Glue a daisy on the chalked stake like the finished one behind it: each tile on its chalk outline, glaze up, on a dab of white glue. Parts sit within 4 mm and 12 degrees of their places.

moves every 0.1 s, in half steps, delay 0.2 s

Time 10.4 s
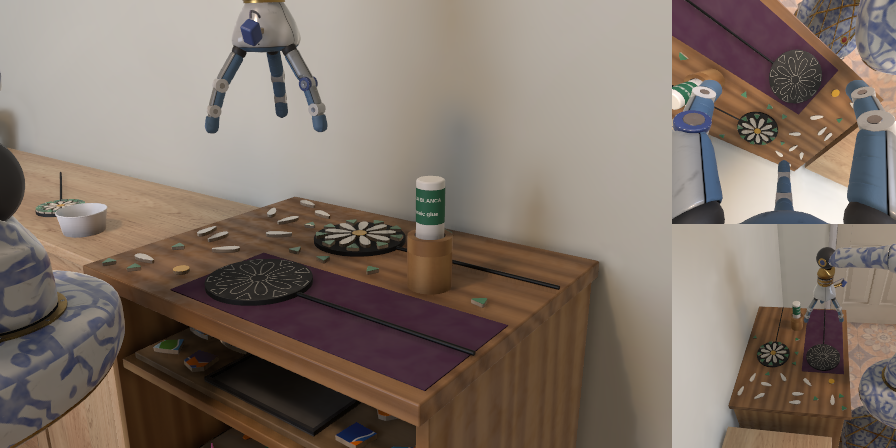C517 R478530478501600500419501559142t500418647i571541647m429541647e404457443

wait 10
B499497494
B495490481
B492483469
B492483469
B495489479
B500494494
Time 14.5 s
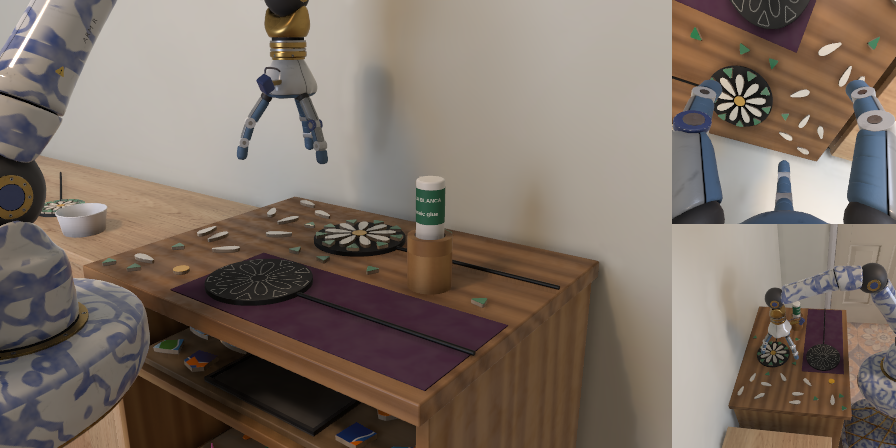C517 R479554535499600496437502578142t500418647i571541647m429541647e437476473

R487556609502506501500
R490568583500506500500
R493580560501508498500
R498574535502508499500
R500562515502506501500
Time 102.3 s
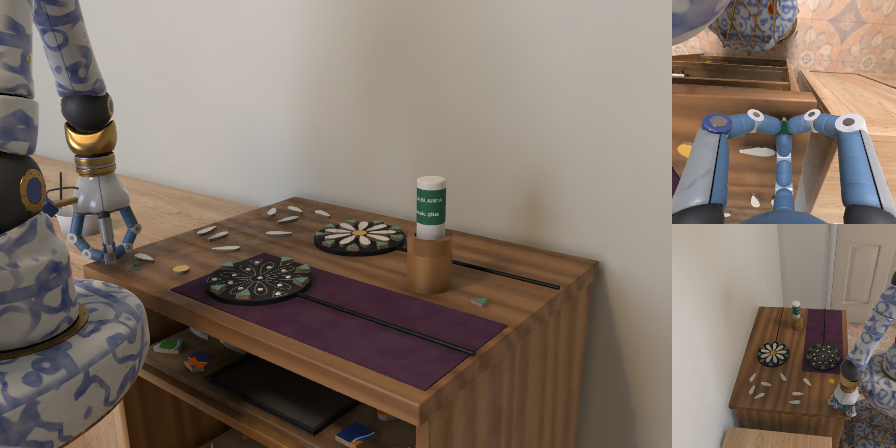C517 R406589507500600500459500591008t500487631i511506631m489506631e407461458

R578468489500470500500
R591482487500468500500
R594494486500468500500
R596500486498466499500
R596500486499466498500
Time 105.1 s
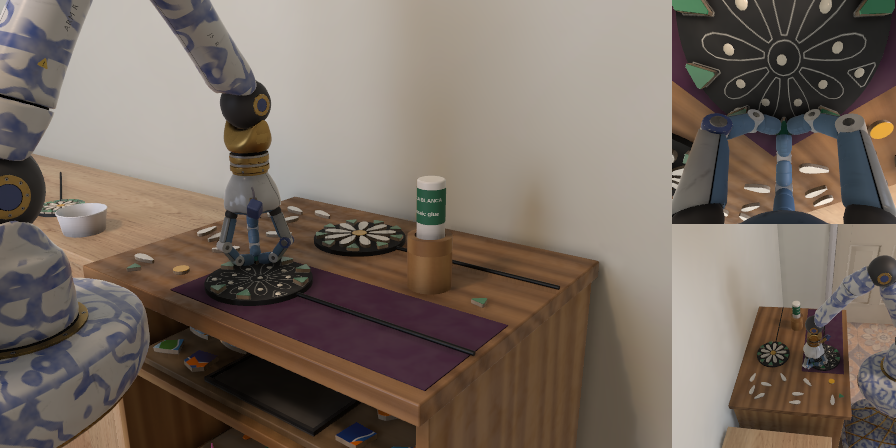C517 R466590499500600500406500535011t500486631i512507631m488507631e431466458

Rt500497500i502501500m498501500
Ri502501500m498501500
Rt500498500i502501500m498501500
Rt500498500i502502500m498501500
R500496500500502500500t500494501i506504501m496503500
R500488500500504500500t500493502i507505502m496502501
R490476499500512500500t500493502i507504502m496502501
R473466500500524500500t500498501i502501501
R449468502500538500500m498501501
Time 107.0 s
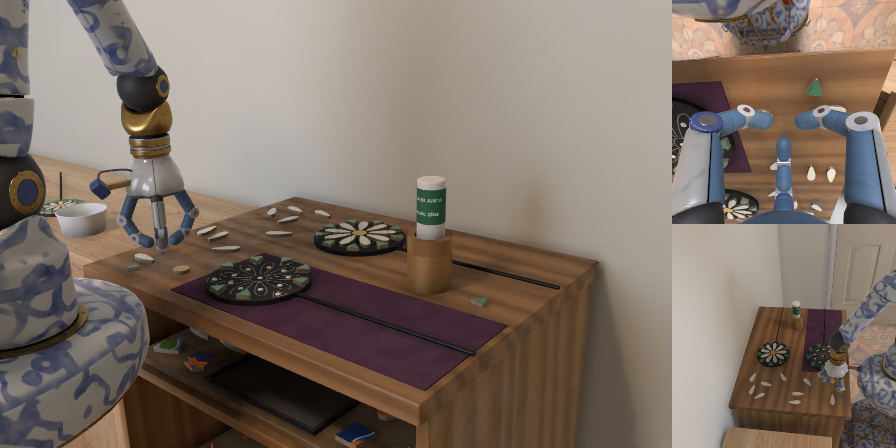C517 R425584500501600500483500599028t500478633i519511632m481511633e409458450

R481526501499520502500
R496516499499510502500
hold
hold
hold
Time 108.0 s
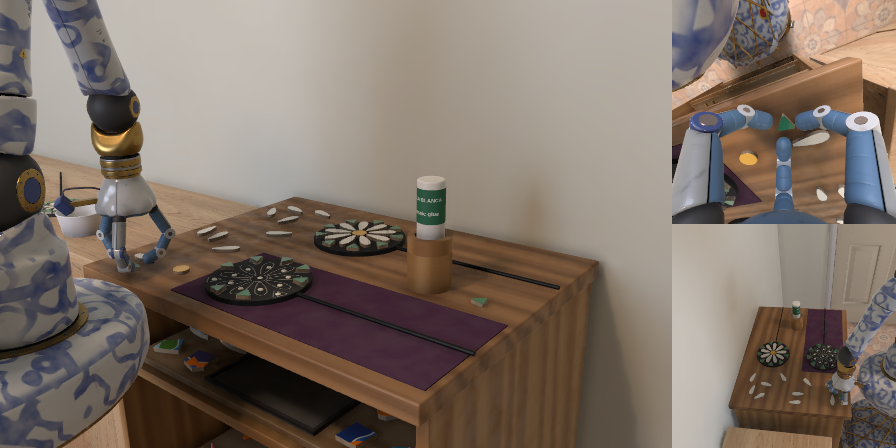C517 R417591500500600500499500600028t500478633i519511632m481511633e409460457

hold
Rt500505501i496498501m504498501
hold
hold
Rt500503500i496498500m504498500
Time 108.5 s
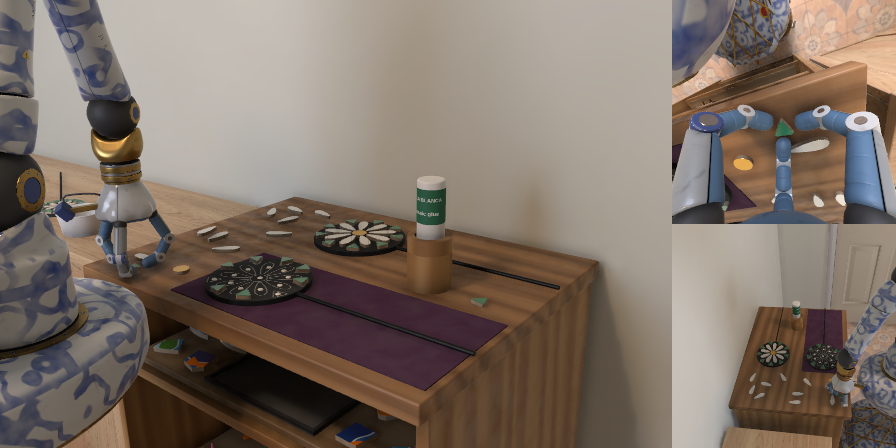C517 R417593500500600500498500600023t500481632i517510632m483509632e409461458

Rt500503500i496497500m504498500
Rt500503500m504498500
R501504498t500503501i497498501m504498501
Rt500501501i499499501m501500501
Rt500500499i498499498m502499498
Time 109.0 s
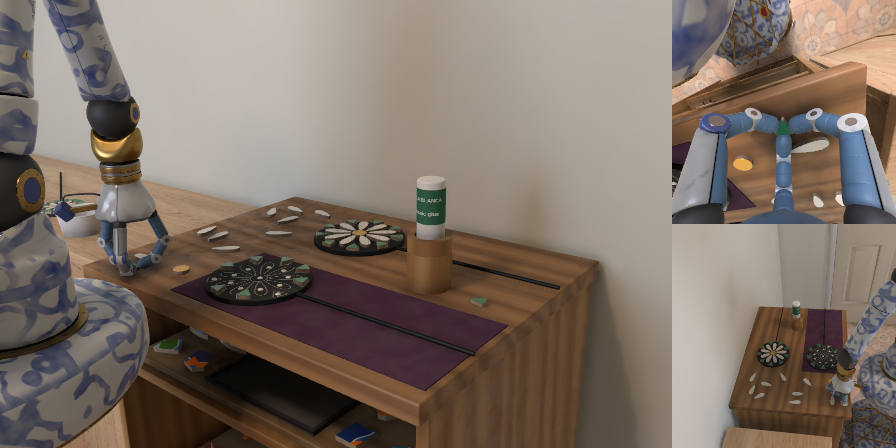C517 R416593500500600500498500600012t500486632i512507632m488507632e409461458

Rt500503497i494496495m505497495
Rt500505496i492495494m508495494
Rm507496496
Rt500504498i494496496
hold
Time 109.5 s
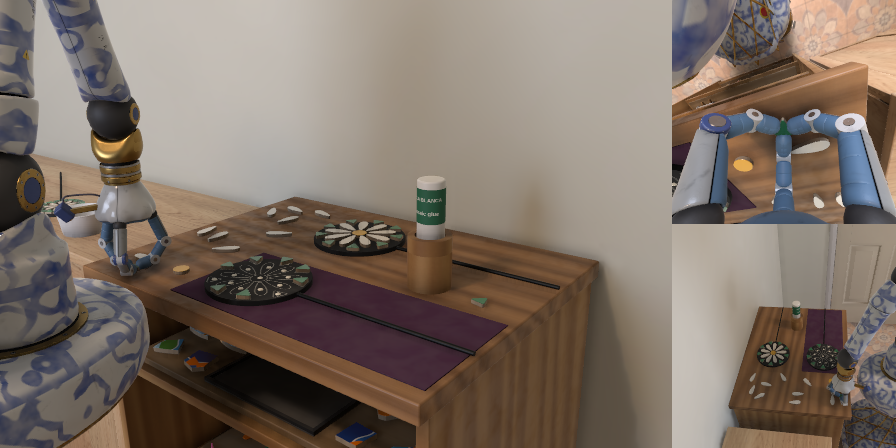C517 R416593500500600500498500600009t500487631i511506631m489506631e409461458

hold
R500494500500502500500
R502482499500508500500
R510466495500520500500
R522454488500532500500
R547458474499548502500
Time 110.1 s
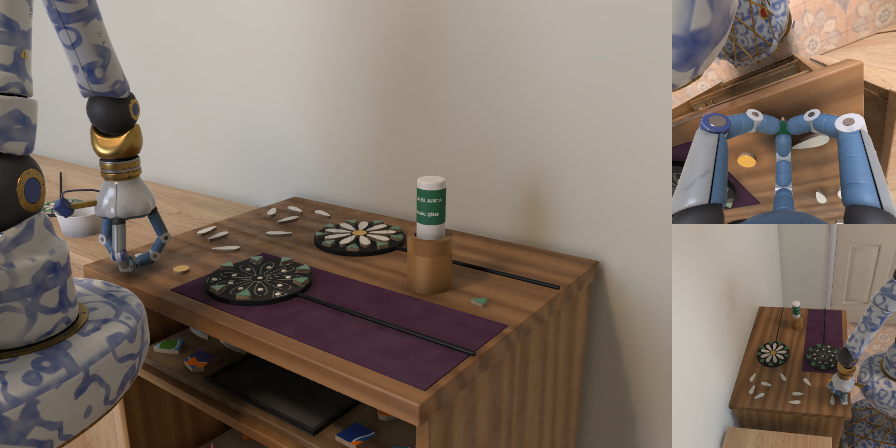C517 R417589500500600500506500600009t500486631i511506631m489505631e408459454

R572470461499560502500
R590484449500564500500
R600494444500566500500
R602500444498564499500
R602502442498564499500
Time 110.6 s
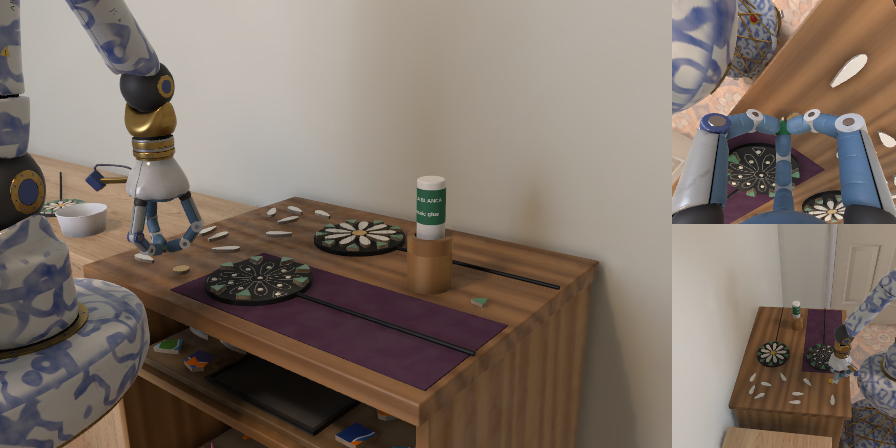C517 R438582488499600501557500582009t500486631i511506631m489505631e410457443

R602502442499566498500
R602502442497566497500
R597504445496566499500
R589508453498564499500
R569518462499554498500
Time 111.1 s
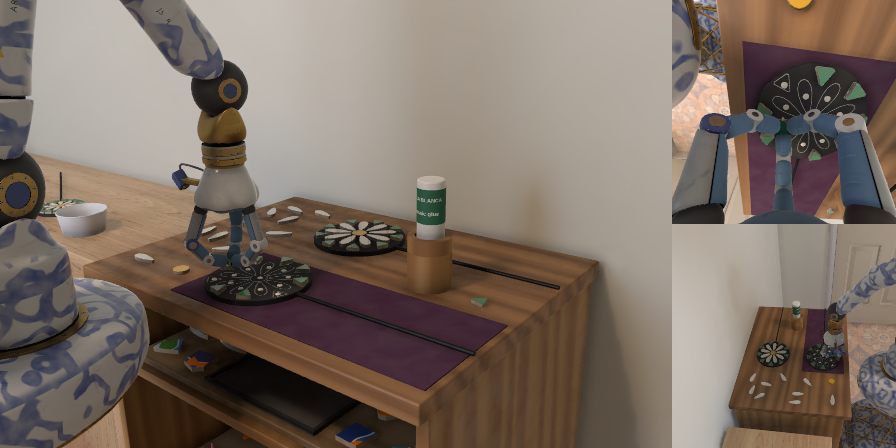C517 R466582473499600501595501532009t500486631i511506631m489505631e419459446

R550524473499544498500
R527524485499528498500
R510520495499516498500
R502510499
hold
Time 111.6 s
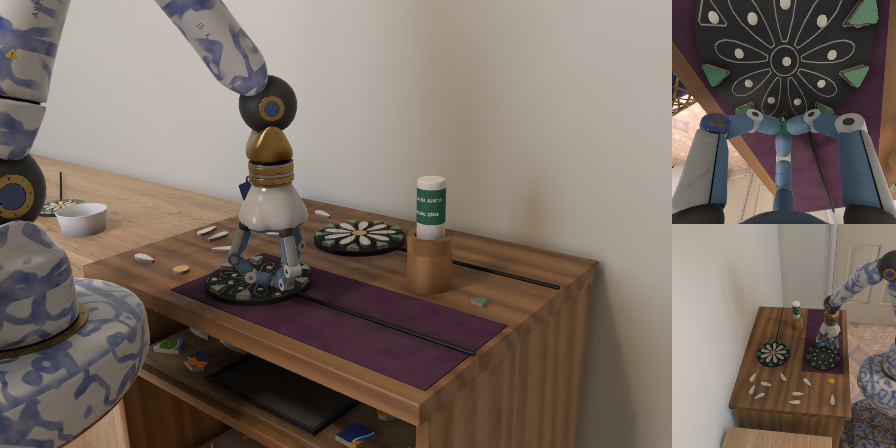C517 R478588466500600500600500497009t500486631i511506631m489505631e428462452

R500500500
hold
hold
R501506498
R501510496
R501510498
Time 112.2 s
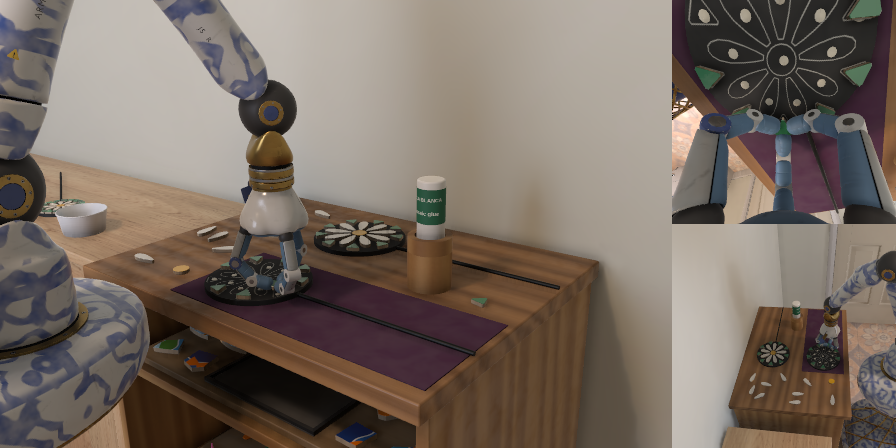C517 R478589466500600500600500497009t500486631i511506631m489505631e428463452

R500510500
hold
hold
Rt500503499i496497498m505497497
Rt500501499i498499499m502499499
Rt500499500i501500500m499500500
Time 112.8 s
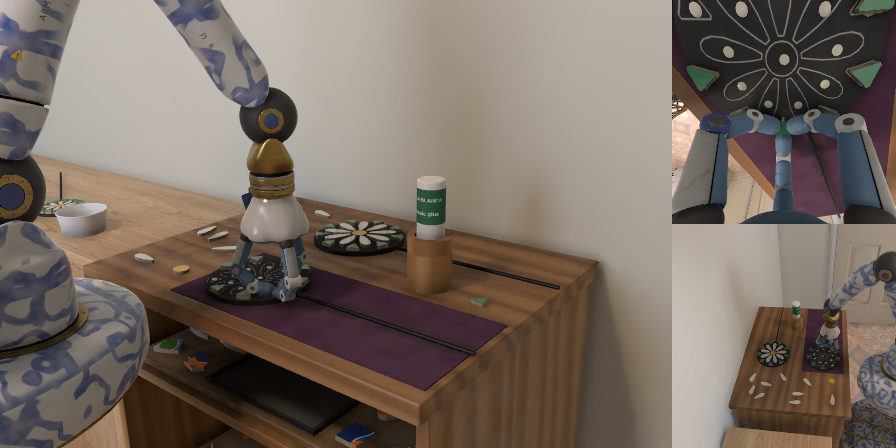C517 R478591466500600500600500497010t500486631i512506631m489506631e430463453

Rt500499500i501501500m499501500
Rt500498500i502501500m498501500
Rt500497500i502501500m498501500
Ri502502500m498501500
Ri503502500
R500500500500502500500t500496501i504503501m498502500
R500492500500504500500t500493502i507505503m496503501
R502482499500506500500t500492502i508506503m496503501
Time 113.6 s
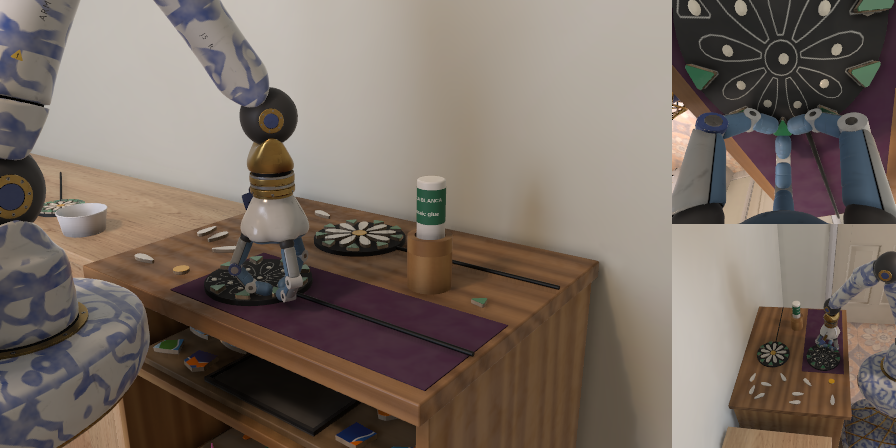C517 R478591466500600500600500497014t500484630i513506629m486507631e430463453

R512472487500518500500t500496501i505504502
R525466470500530500500t500500501i501501501
R544474450499542502500m499501501
R563484433499554502500i499499500
R575494422498558499500t500501500e541520510
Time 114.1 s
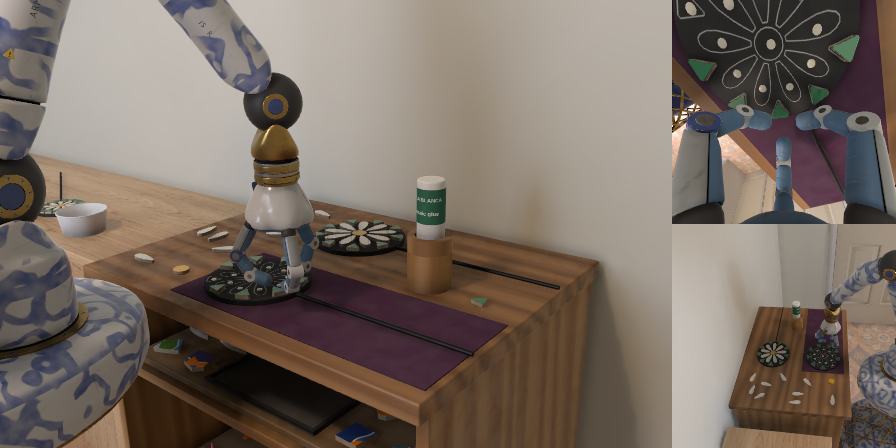C517 R482584461500600501598500479028t500477633i520512633m482510632e428462450

R578498417498558499500e552526513
R588500421498560499500
R599500433499560498500
R607500460499558498500
R616500488501560498500
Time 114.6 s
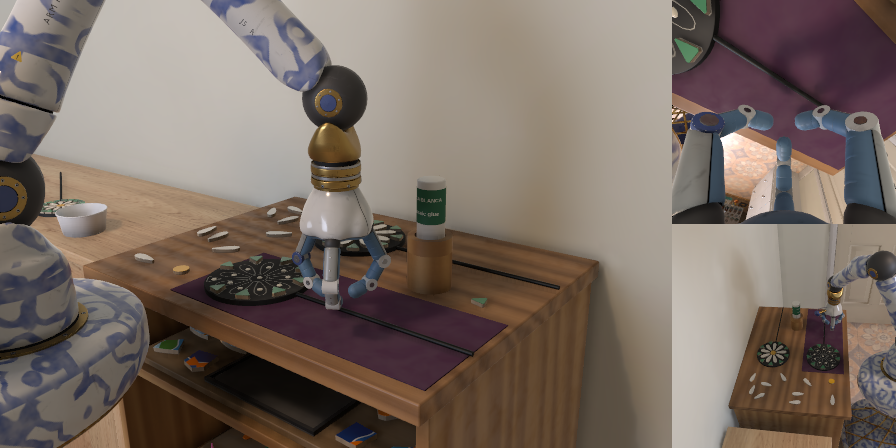C517 R504583440499600500571501430027t500478633i519511633m482511633e444470452

R618500516501558498500
R617500534499556498500
R614500544499550498500
R609502548501540498500
R576502560501526498500
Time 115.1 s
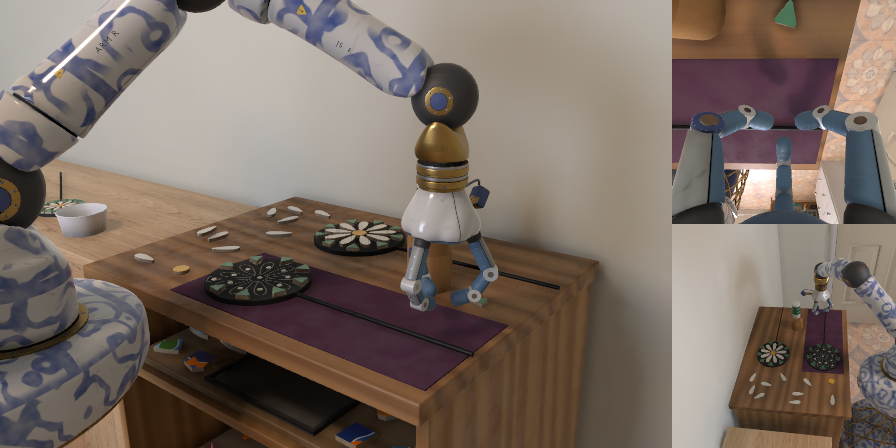C517 R536582441499600500523500403027t500478633i519511633m482511633e465491458

R542506569501514498500
R508520557
R490534535
R489530516501500498500
R494522505
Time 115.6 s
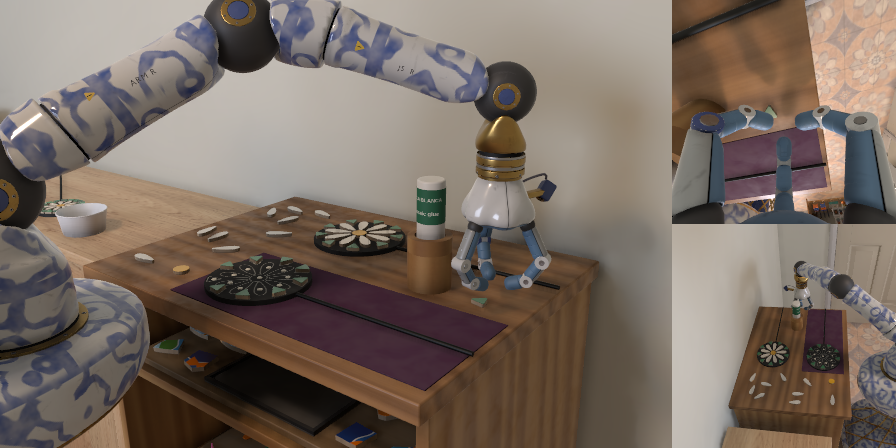C517 R549586456499600500506500400027t500478633i519511633m482511633e471502462

R498512501
hold
hold
hold
R496502505500498500500
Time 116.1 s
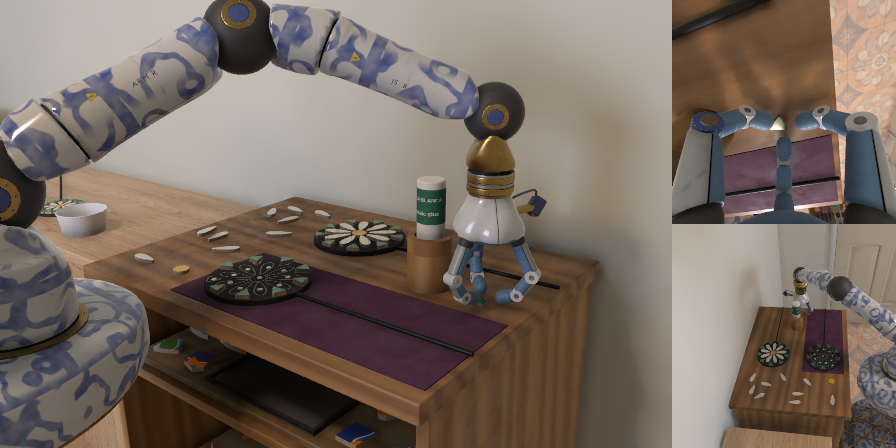C517 R548590457500600500506500400027t500478633i519511633m482511633e471502463

R493506508
R494512507500498500500
R498518501
R501514498
hold
Rt500505500i496498500m504498500
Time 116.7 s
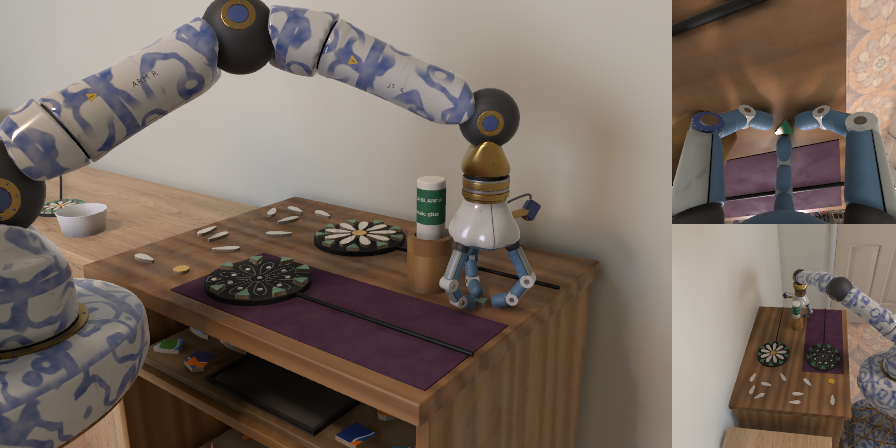C517 R547593459500600500507500400026t500479632i519511632m482510632e470503464

hold
hold
R500504500t500503501i496498501m504498501
Rt500503501
Rt500503501i496498501m504498501
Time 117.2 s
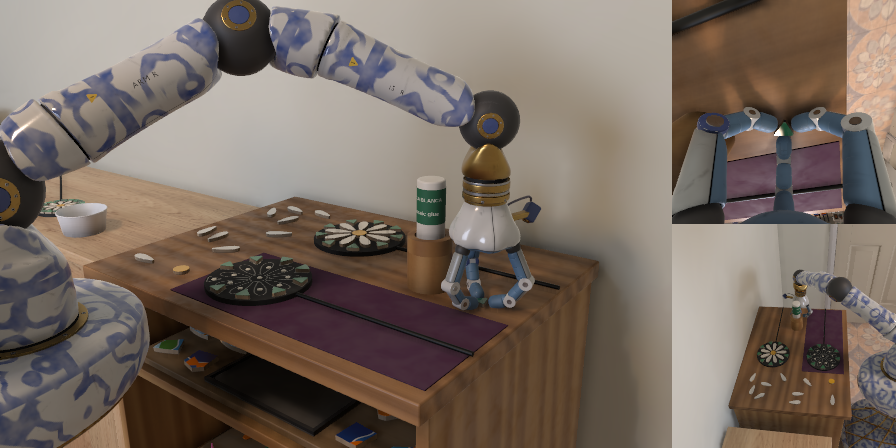C517 R547593459500600500507500400016t500484632i515509632m486508632e470503464

Rt500504500i496498500m504498500
Rt500502500i500500501m500500501
Rt500501499i497498498m503498498
Rt500503497i494496495m506496495
Rt500505496i491495494m509495494
Ri492495495
Rm507496495
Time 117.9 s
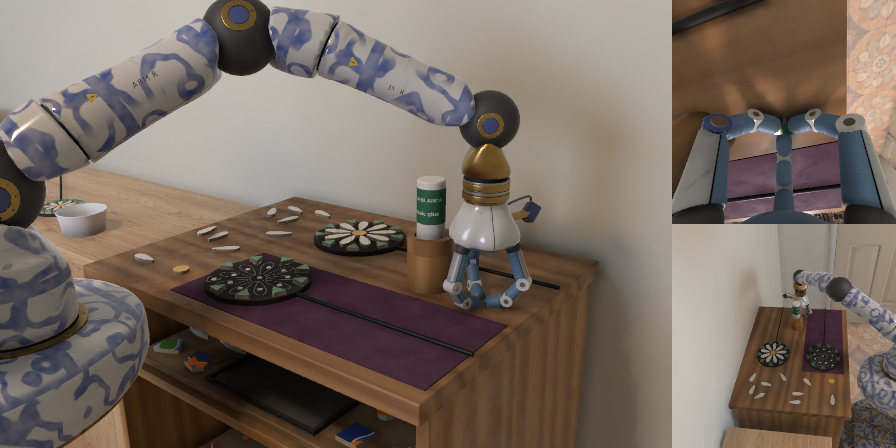C517 R547593459500600500507500400009t500487632i511507631m489506631e470503464

hold
Ri493496495
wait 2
R500494500
R500480500
R504460495
R508448488
R517456470500496500500
R517472455500492500500
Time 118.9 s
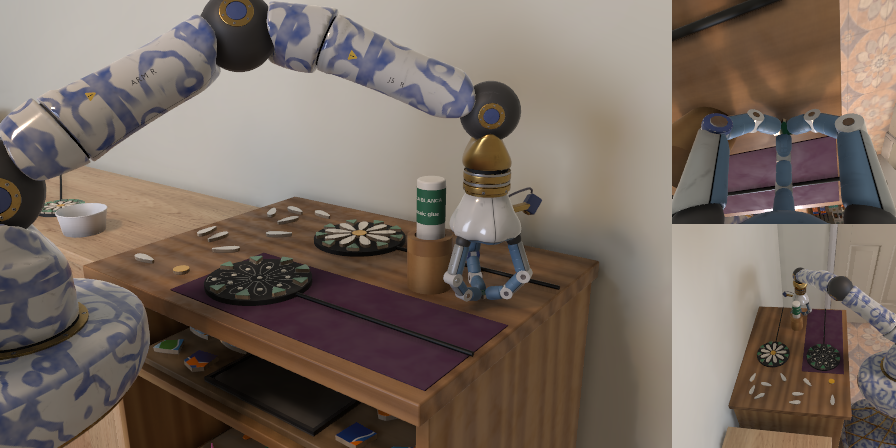C517 R547587458500600500507500400008t500487631i511506631m489506631e470500462

R487488452500482500500
R452496459500468500500e470452497
R430498467500452500500e458442500
R426500474500440500500
R424500476500436500500
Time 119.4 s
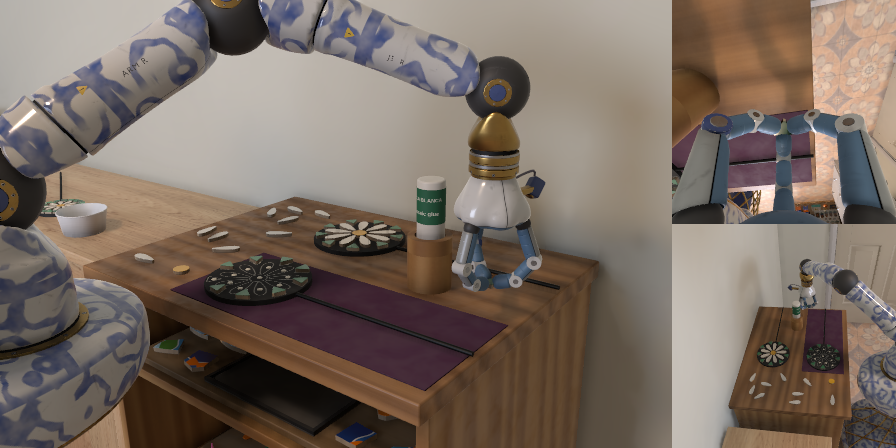C517 R543582447500600500526500404008t500487631i511506631m489506631e465491458

R426500476500436500500
R425500478499436502500
R427500479498436501500
R428500477498436501500
R428498477499436502500
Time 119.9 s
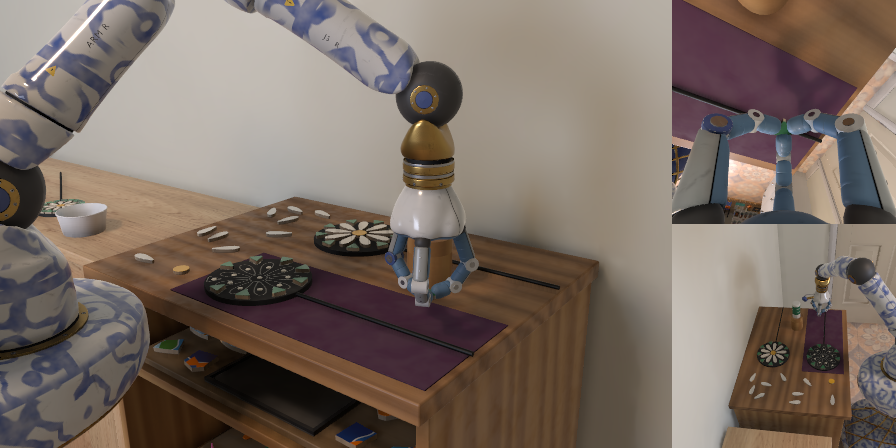C517 R522582440501600500577500436008t500487631i511506631m489506631e452475452

R426498476499436502500
R425500480499436502500
R424500488499436502500
R426500495500436500500
R426500510500436500500
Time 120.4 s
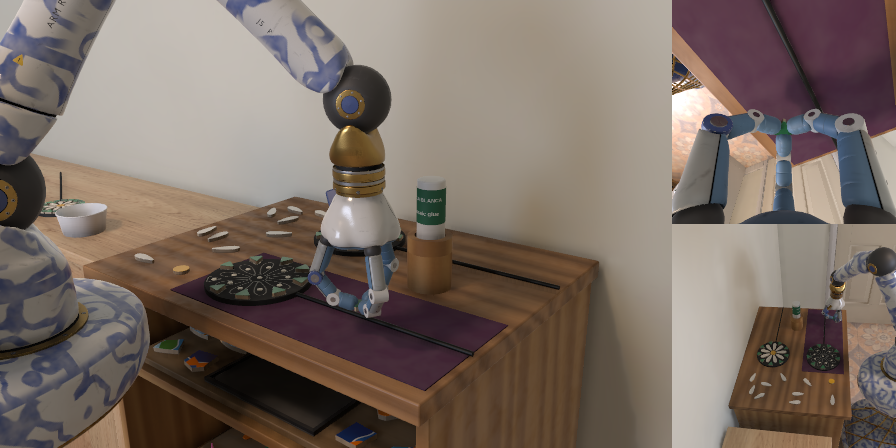C517 R502582433501600500600499493008t500487631i511506631m489506631e439465443

R429498523499436502500
R437498536499438502500
R444500548499436502500
R450500556499436502500
R453500561501438502500
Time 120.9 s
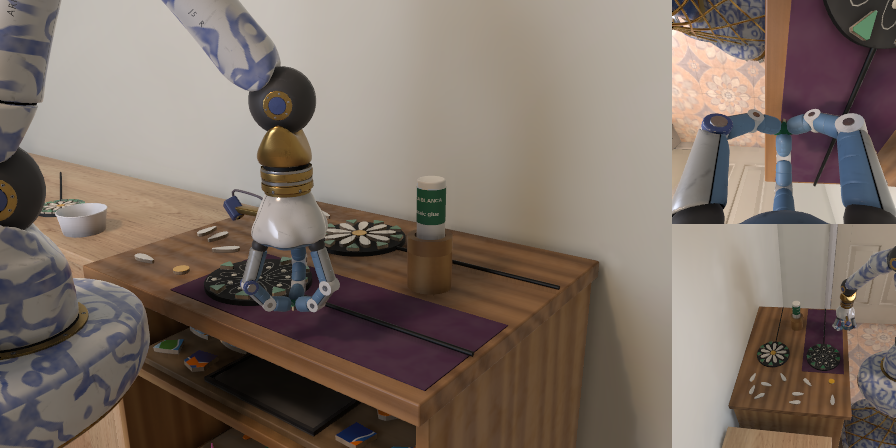C517 R483582439501600500585499552008t500487631i511506631m489506631e425459438

R457500560501438502500
R457500562500436500500
R457500562500436500500
R457498560501438502500
R457500560501438502500
